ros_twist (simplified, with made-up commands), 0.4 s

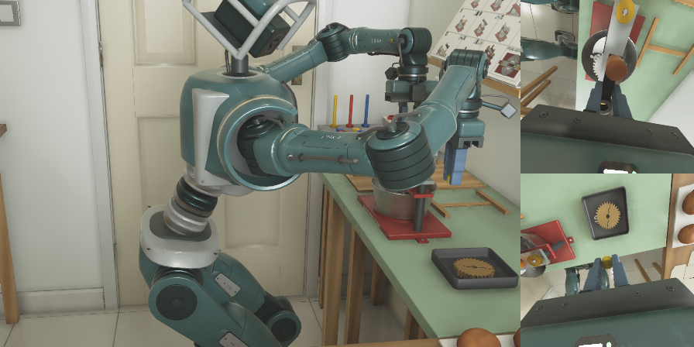R 401 -287 205, 0 0 -100, -5 -100 0, 18. L 427 -16 217, -1 -12 -99, 100 -3 0, 19. Base. Camera -144 -1285 579, 16 93 -33, 99 -17 1

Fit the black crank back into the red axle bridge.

right_twist: {linear: {x: 0.018, y: 0.038, z: 0.062}, angular: {x: 0.00, y: 0.00, z: 0.00}}
right_gripper: {position: 0.000}
left_twist: {linear: {x: -0.002, y: -0.029, z: -0.053}, angular: {x: -0.01, y: 0.01, z: 0.00}}
left_gripper: {position: 0.000}
cmd_vel: {linear: {x: 0.000, y: 0.000}, angular: {z: 0.000}}
